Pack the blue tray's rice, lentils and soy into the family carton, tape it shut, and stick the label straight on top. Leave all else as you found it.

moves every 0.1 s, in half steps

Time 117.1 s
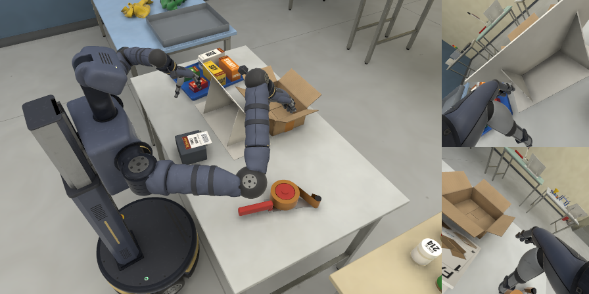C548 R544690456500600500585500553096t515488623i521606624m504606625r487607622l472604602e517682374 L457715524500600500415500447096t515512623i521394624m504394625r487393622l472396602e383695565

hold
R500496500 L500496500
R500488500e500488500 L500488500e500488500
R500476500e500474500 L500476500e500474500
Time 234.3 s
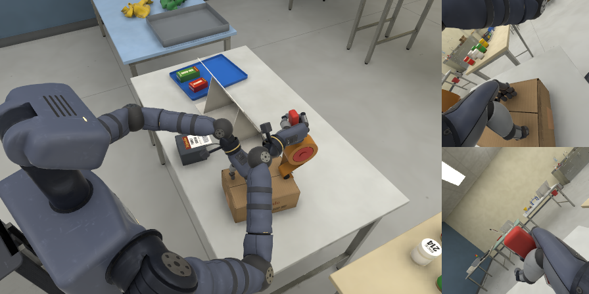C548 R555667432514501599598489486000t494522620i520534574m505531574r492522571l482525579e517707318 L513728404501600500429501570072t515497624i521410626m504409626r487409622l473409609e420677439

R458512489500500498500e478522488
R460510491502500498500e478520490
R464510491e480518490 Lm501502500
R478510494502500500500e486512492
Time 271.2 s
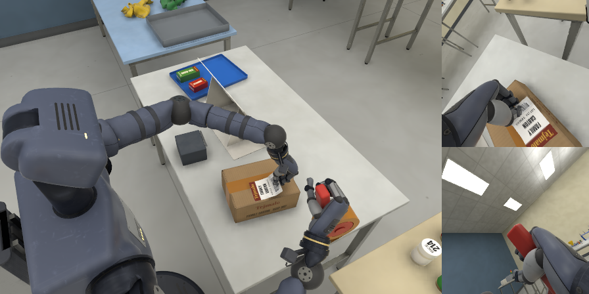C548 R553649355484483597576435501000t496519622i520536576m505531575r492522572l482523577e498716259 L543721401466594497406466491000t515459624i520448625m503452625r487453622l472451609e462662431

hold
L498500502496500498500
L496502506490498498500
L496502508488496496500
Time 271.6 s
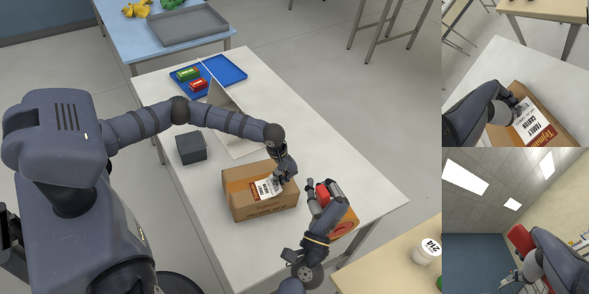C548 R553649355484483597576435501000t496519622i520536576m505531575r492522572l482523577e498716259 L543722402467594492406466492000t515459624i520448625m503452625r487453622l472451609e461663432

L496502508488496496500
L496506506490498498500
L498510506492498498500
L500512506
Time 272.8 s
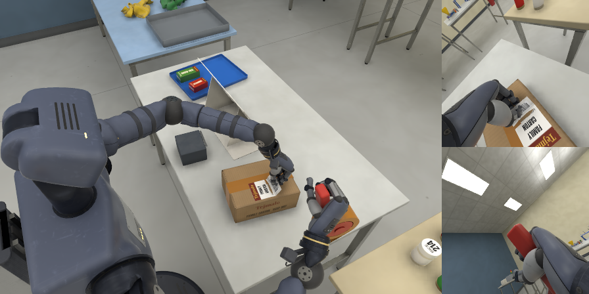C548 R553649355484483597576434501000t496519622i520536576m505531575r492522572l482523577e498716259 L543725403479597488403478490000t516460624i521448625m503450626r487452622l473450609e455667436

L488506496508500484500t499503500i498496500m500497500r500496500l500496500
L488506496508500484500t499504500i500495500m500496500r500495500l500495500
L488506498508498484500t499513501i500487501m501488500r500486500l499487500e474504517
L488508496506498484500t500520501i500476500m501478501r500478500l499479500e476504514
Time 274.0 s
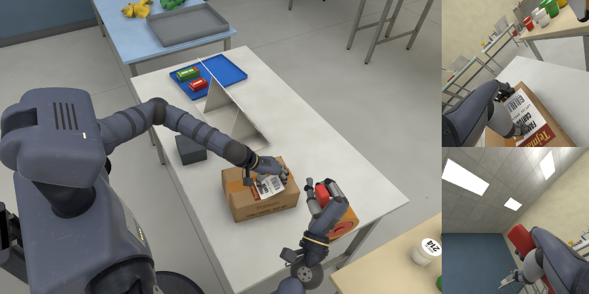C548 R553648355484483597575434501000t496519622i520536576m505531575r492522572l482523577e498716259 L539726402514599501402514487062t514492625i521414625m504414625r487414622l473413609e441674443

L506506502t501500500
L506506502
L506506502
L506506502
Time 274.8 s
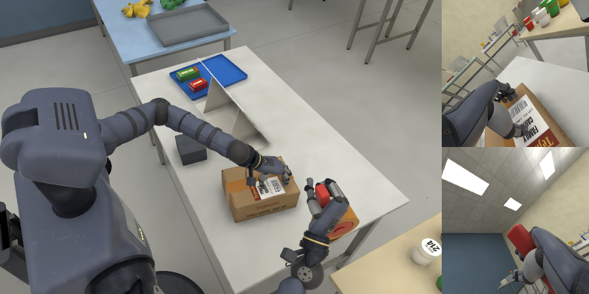C548 R553649355484483597576434501000t496519622i520536576m505531575r492522572l482523577e498716259 L541726403513599501402513487058t515490624i521418625m504417625r487414622l473413609e443674442

Lm500499500
hold
L502504502
L518504512
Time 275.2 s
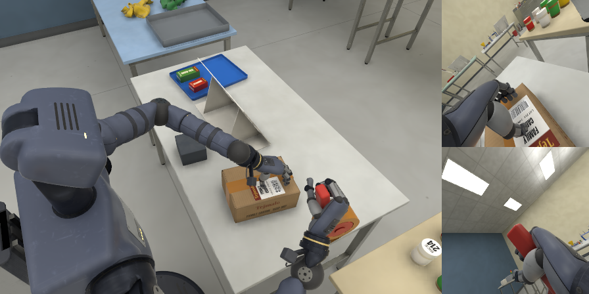C548 R553649355484483597576434501000t496519622i520536576m505531575r492522572l482523577e498716259 L542726403514599501402514487062t516492624i521415625m504415625r487414622l473413609e443674442

L536504523e522490492
L549506529
L550504523
L544504497t499497501
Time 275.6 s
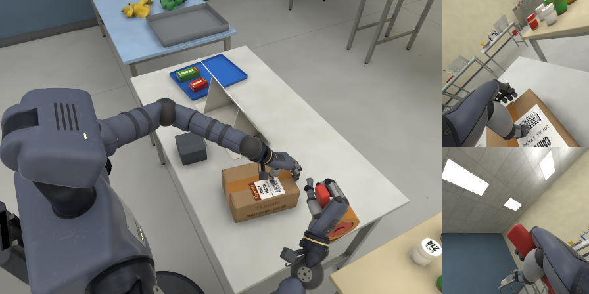C548 R553649355484483597576434501000t496519622i520536576m505531575r492522572l482523577e498716259 L552726407513599501402513487064t515494624i521415625m504415625r487414622l473413609e448672440

L529504469
L501504458t500496501
L475504461t502496500
L455506469e480506512
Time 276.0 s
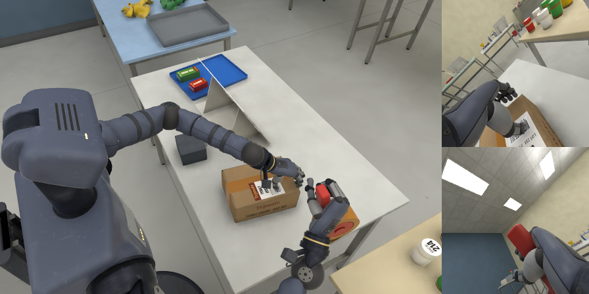C548 R553649355484483597576435501000t496519622i520536576m505531575r492522572l482523577e498716259 L551726399514599502402514487058t513488625i521415625m504415625r487414622l473413609e451673437

L444504477t503501500
L440504483
L440504485t502505500
L442504493
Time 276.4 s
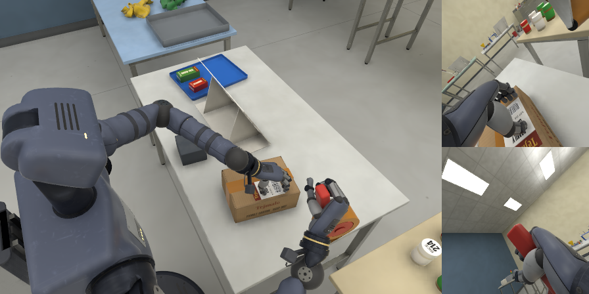C548 R553649355484483597576434501000t496519622i520536576m505531575r492522572l482523577e498716259 L539726396514599502402514487057t516487624i521415625m504415625r487414622l473413609e445674441

L446504507t501506500
L461504531t500507500
L479506550t498507500
L507506550t497506500
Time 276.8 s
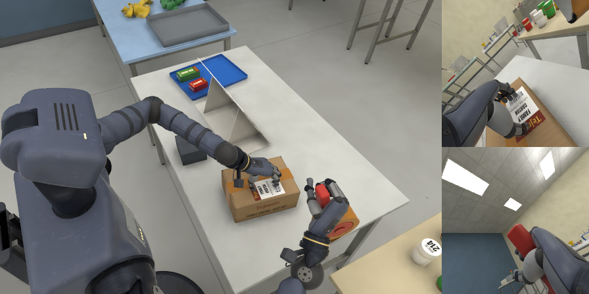C548 R553649355484483597576434501000t496519622i520536576m505531575r492522572l482523577e498716259 L532726403514599501402514487062t518493624i521415625m504415625r487414622l473413609e436674446

L533506539t496504500e512488500
L551506529e530490489
L558506523t496497500e536494483
L554506519t496494500e536498481
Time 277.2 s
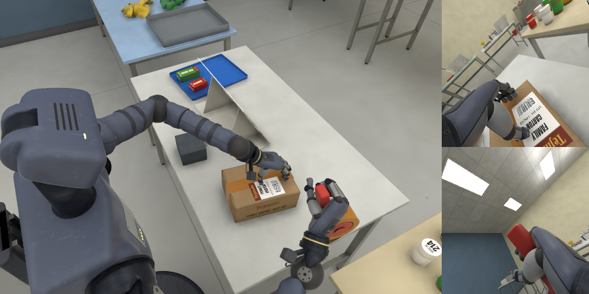C548 R553649355484483597576434501000t496519622i520536576m505531575r492522572l482523577e498716259 L543726408513599501402513487069t515499624i521415625m504415625r487414622l473413609e441671444

L544506515t497492500e530500483
L526504509t498491500
L510504506t499491500
Lt500492500
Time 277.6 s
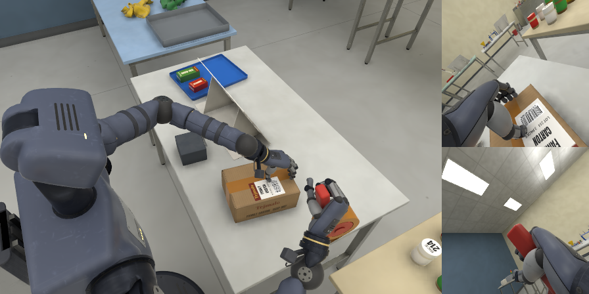C548 R553649355484483597576435501000t496519622i520536576m505531575r492522572l482523577e498716259 L548726409513599501402513487063t513493624i521415625m504415625r487414622l473413609e446671442

Lt501494500
L500500502t501499501i500496500m500496500r500496500l500499500
L500478502t501510501i500488500m500488500r500489500l500492498
L500452500500498496500t502513501
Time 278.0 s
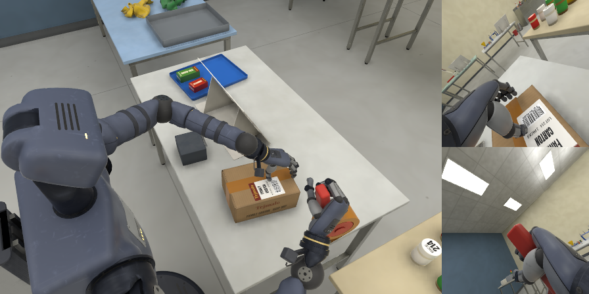C548 R554649355484483597576435501000t496519622i520536576m505531575r492522572l482523577e498716259 L548723410514599502402514487074t514496625i521407625m504407625r487407622l473408608e445670442

L494440498496492482500t501510500l500493498
L482446496491486468500l499496498
L468460491483478454500r500499500
L454470483475472447500
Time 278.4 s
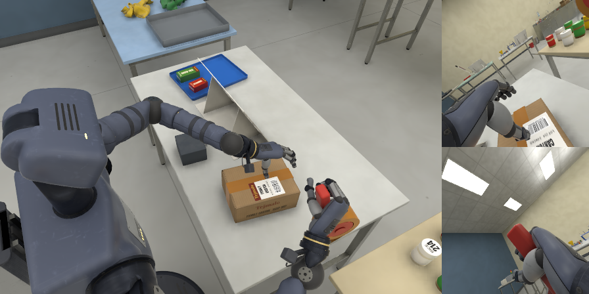C548 R553649355484483597576434501000t496519622i520536576m505531575r492522572l482523577e498716259 L544712408540592496412537472085t515503625i521403625m504403625r487403622l473405607e436674445

L433482471467464447500e412592488
L417492460461458453500e413600470
L401504448457454461500e419604452
L391518444453450469500e427600435
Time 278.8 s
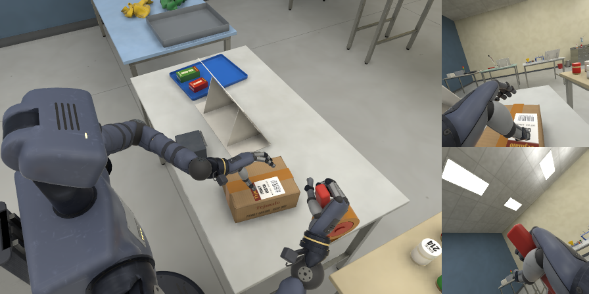C548 R553649355484483597576434501000t496519622i520536576m505531575r492522572l482523577e498716259 L526711398569571490441548435085t515503625i521403625m504403625r487403622l473405607e418695440

L389530448453446475500e434594421
R500498500500502500500 L389540454456444481500e438588411
L391552462456442485500e440578403
R498498500 L397560472458438487500e442566399
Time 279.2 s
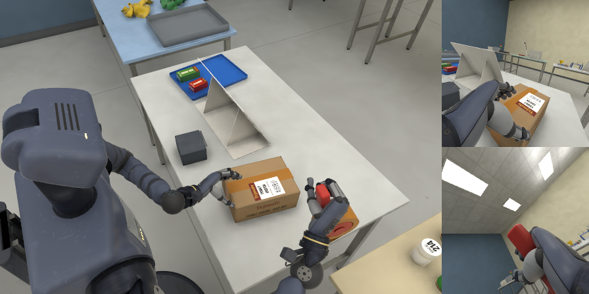C548 R554649355485482597576435500000t496519622i520536576m505531575r492522572l482523577e498716259 L503719390581559501482526405085t515503625i521403625m504403625r487403622l473406607e403714422

L414566490462438487500e448548407
L432568505468442485500e448538411
L454568519476450484500e452528419
L474564525482462486500e463520429
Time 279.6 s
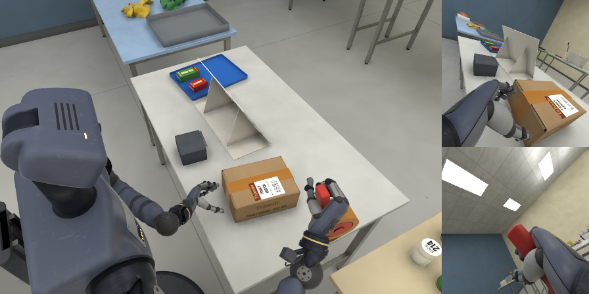C548 R553649355485482597576435500000t496519622i520536576m505531575r492522572l482523577e498716259 L490733393583551522523504403085t515503625i521403625m504403625r487403622l473406607e392722403

L494558518490478492500e475512447
L504552508496492498500
L504530502
hold
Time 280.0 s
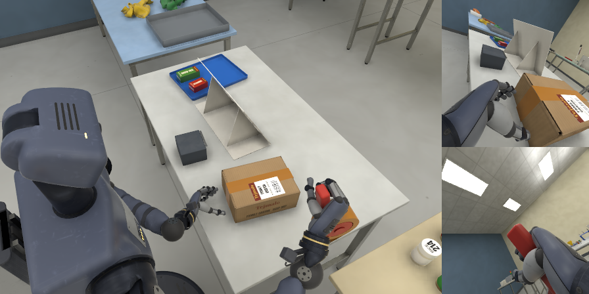C548 R554649355485482597576435500000t496519622i520536576m505531575r492522572l482523577e498716259 L491742395583550526529500404085t515503625i521403625m504403625r487403622l473406607e389724396

hold
hold
L500500500
L502500502
L514500504
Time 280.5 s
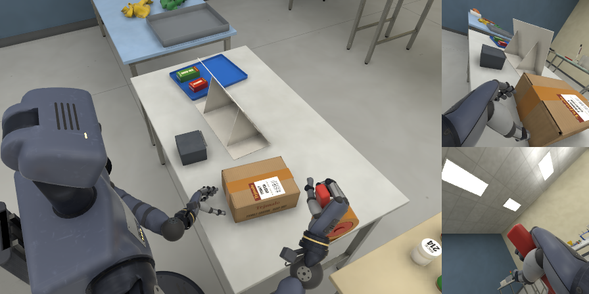C548 R553649355485482597576435500000t496519622i520536576m505531575r492522572l482523577e498716259 L491742395583550525529500404085t515503625i521403625m504403625r487403622l473406607e389724396

L526500507
L534498509
L538498513
L547500527
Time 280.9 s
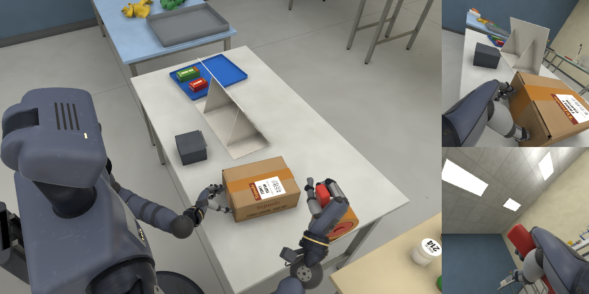C548 R553648355485482597576435500000t496519622i520536576m505531575r492522572l482523577e498716259 L499742398583550526530500404086t514504625i520402625m504403625r487403622l473406607e395725395

L559500539e548500515
L569500547t502499500e554498521
L571500549t504498500e554496519
L569500549e552494515
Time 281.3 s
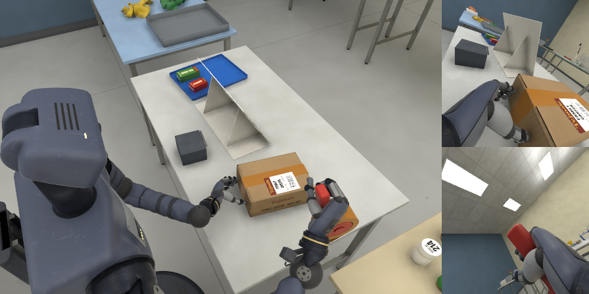C548 R553649355485482597576435500000t496519622i520536576m505531575r492522572l482523577e498716259 L513742408583550525529500404087t513505624i521403625m504403625r487403622l473406607e405725398

L565498549t505497500e552492513
L565498549t505497501i501501501e554490513
L565500549e556490513
L567500549t505497501e556488511
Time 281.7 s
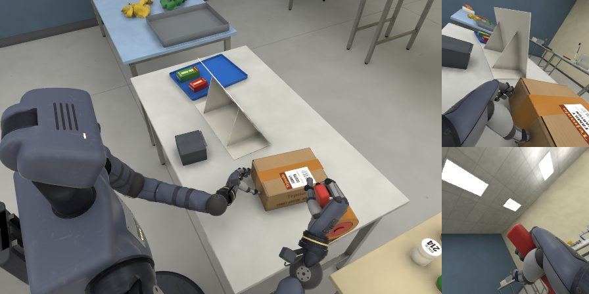C548 R553649355485482597576435500000t496519622i520536576m505531575r492522572l482523577e498716259 L527742418583550525529500404087t514505624i521403626m504403625r487403622l473406607e416723401

L567498547i500501500e558484511
L567498547t505496501e558482509
L565500547t505496501e560480507
L565500549e560476507
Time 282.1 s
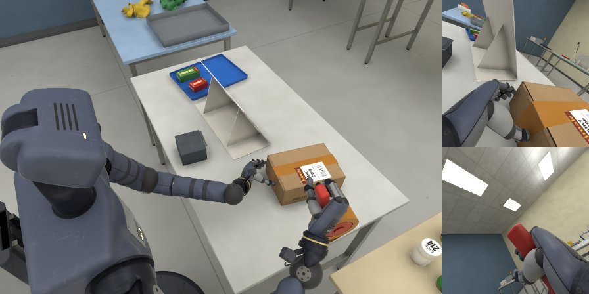C548 R553648355485482597576435500000t496519622i520536576m505531575r492522572l482523577e498716259 L541742428583550525529500404086t514504624i521404626m504403625r487403622l473405607e428719404

L565498549e562472505
L567500547t506496501e566470503
L565500545
L557498541t506496501
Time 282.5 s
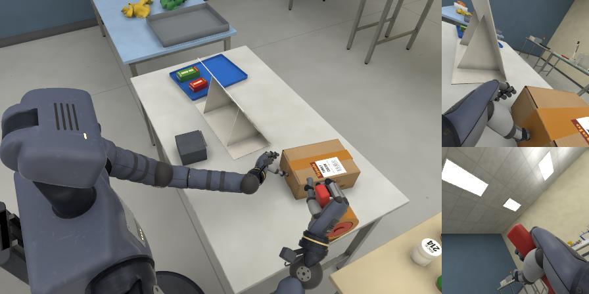C548 R553649355485482597576435500000t496519622i520536576m505531575r492522572l482523577e498716259 L555742438583550525528500404085t515503624i521404626m504403625r487403622l473405607e441713405

L545498533
L524500520
L510500506
hold
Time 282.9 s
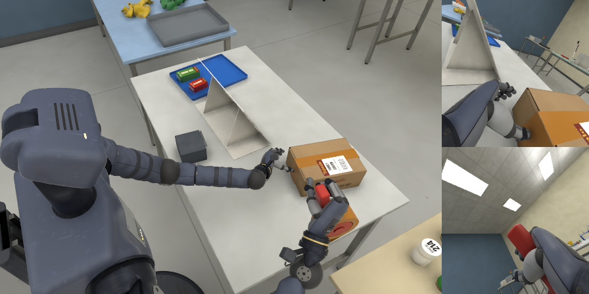C548 R553648355485482597576435500000t496519622i520536576m505531575r492522572l482523577e498716259 L559742441583550525528500404084t516502625i521404626m504403625r487403622l473405607e448709405

hold
L496500520
L495500538t504498500
L501500548
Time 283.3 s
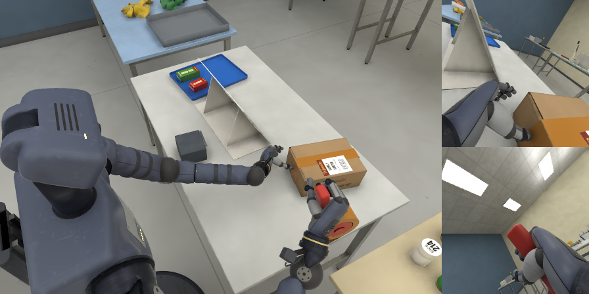C548 R553648355485482597576435500000t496519622i520536576m505531575r492522572l482523577e498716259 L559742446583550525528500404086t515505624i521404626m504403625r487403622l473405607e447708406

L511500546
L525500535t504495501
L538502523
L542500515
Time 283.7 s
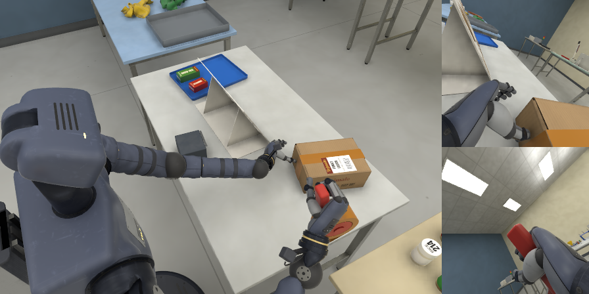C548 R553648355485482597576435500000t496519622i520536576m505531575r492522572l482523577e498716259 L564742454583550525528500404083t515501624i521404626m504403625r487403622l473405607e453703407

L538500513
L522500508t503499501
Lt503500501
Lt503501500
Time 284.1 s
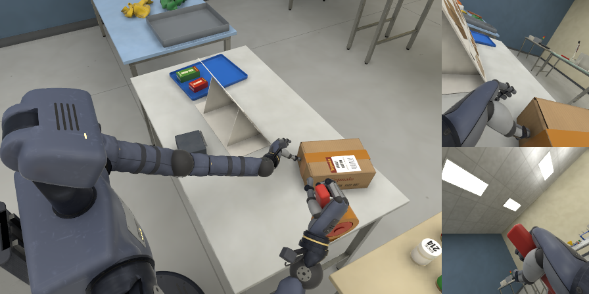C548 R553648355485482597576435500000t496519622i520536576m505531575r492522572l482523577e498716259 L568742455583550525529500404082t516500625i521404626m504403625r487403622l473405607e460698405

L502500498
Lt502502500
Lt502502500
R500500502498498496500 L498500496t502503500
R494510508492496492500e510492490 L480498488
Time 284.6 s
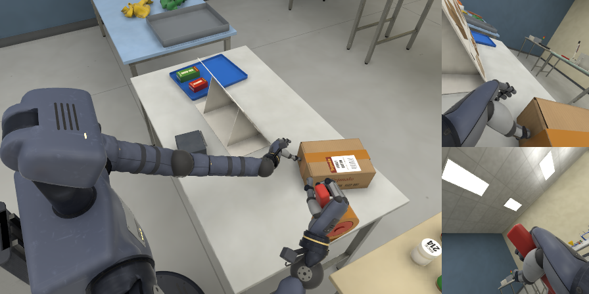C548 R553649355484483597575434501000t496519622i520536576m505531575r492522572l482523577e498717260 L568742455583550525529500404083t517502625i521404626m504403625r487403622l473405607e460698405

R488522516486492488500e516484480 L458494477500498502500t501503499e440544521
R479534526478486480500e522482484 L435484465496500508500t499501499
R473546537471482475500e528480489 L427470453490502518500t498500499
R469558545465480469500e536474489 L421460450491510532500t498500500
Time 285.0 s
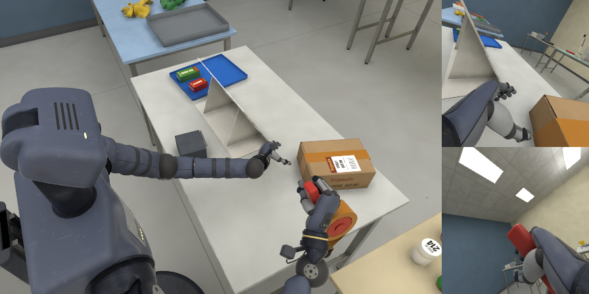C548 R548659362472503596563426521000t496519622i520536576m505531575r492522572l482523577e502714257 L554737446578559522528499404085t516503624i521404626m504403625r487403622l473405607e446708409

R465568551461476467500e544468491 L417450448493522542500
R463572553459474465500e550464497 L411448454497532548500
R461572553457474463500e554460505 L403448464503540550500
R461572553457476463500e554458511 L400450478507546550500
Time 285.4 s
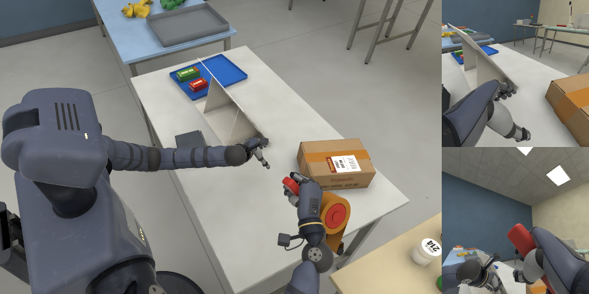C548 R539677374459538583537424553000t496519622i520536576m505531575r492522572l482523577e511707258 L533726436556583505503504400085t515503625i521404626m504403625r487403622l473405607e432709419

R463572551459476463500e554458521 L396452488509552548500
R465574549457474463500e553458529 L394454500511554548500
R465572547457474461500e549458539 L394454510511556548500
R467572545459476461500e543460547 L400456522507554546500
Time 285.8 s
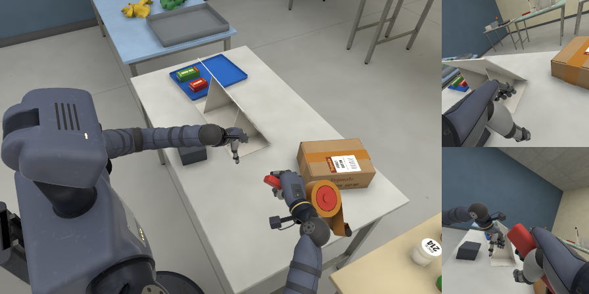C548 R532695383460571558505438578000t495519621i520536576m505531575r492522572l482524577e522699265 L510717437524597496462506408085t515503625i521404626m504403625r487403622l473405607e417700435

R469572541459476461500e539462553 L407462532505550542500
R471570537459476461500e535462561 L419468536501544534500
R473568535459474461500 L433474533499536528500
R477568530459474461500e518472574 L451480527498526520500
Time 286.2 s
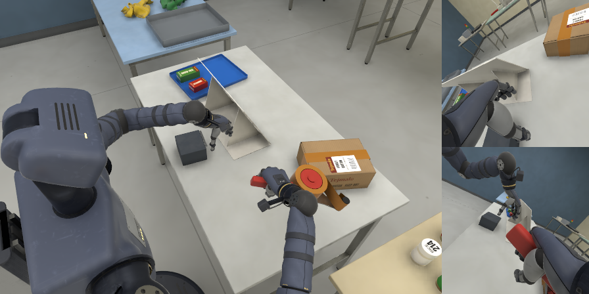C548 R526712390473593527476467591000t493520621i520535575m505531575r492523572l482524577e529692279 L493711444499600494436495423085t515503625i521404626m504403625r487403622l473405607e404688446

R479568526459476463500t499505500 L468486521498518514500
R482568520463478465500t501504500 L484492510
R488570514469480469500 L494496502500502502500
R494582506482486478500i500501498
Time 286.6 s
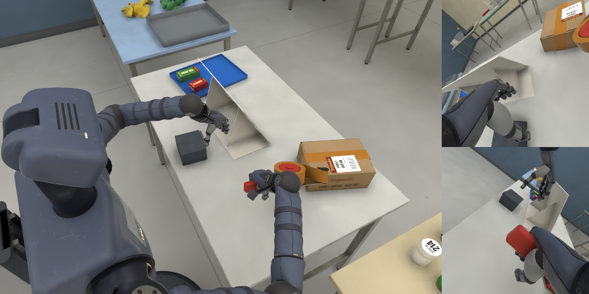C548 R523729393492600498457498590000t493521621i520534574m505531575r492523573l482524578e529688295 L490710446494600494432491427085t515503625i521404626m504403625r487403622l473405607e400684448

R498590502494494488500
R498584498 L500500498
R498566500
R500548500
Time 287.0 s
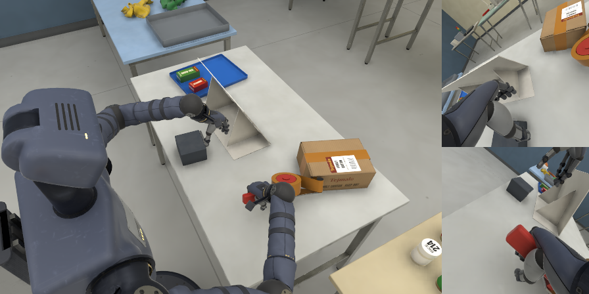C548 R523747393494600496455501590000t493521621i520534574m505531575r492523573l482524578e525693297 L490710446494600494432491427085t515503625i521404626m504403625r487403622l473405607e400684448

R498536500l502500498
R498530500
R500526500l502499497
R502516500502500496500
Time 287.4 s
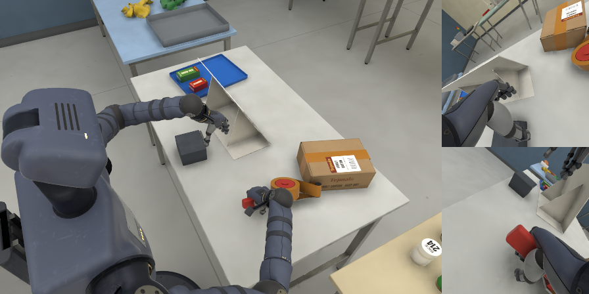C548 R523754393494600497456500590000t493521621i520534574m505531575r492523573l482524577e523696298 L490710446494600494432491427085t515503625i521404626m504403625r487403622l473405607e400684448

hold
hold
hold
R500496500502500494500
hold
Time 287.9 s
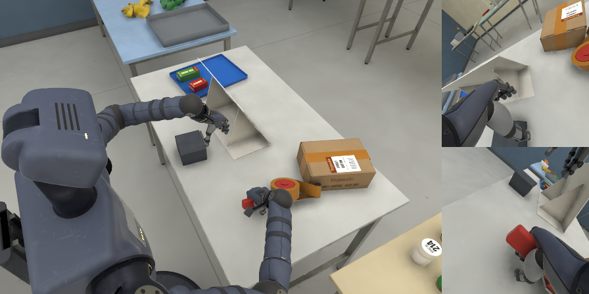C548 R523754393495600497456501590000t493521621i520534574m505531575r492523573l482524577e523696298 L490710446494600494432491427085t515503625i521404626m504403625r487403622l473405607e400684448

L500498498
hold
hold
R498496500504498498500
hold
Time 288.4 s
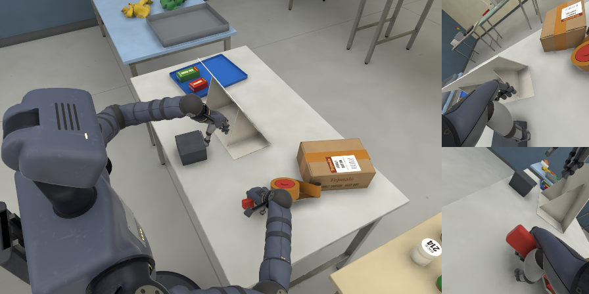C548 R523754393495600498456500590000t493521621i520534574m505531575r492523573l482524577e523696298 L490710446494600494432491427085t515503625i521404626m504403625r487403622l473405607e401684448

R500496500502500496500
R498492498500506496500
R494488498502512496500
R492490498502514496500
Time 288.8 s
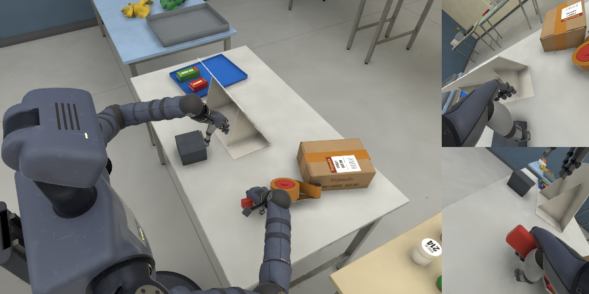C548 R523753393495600498460500592000t493521621i520534574m505531575r492523573l482524577e523696296 L490710446494600494432491427085t515503625i521404626m504403625r487403622l473405607e401684448

R490492498502516498500
R494500498502514498500
R498508498502512496500
hold
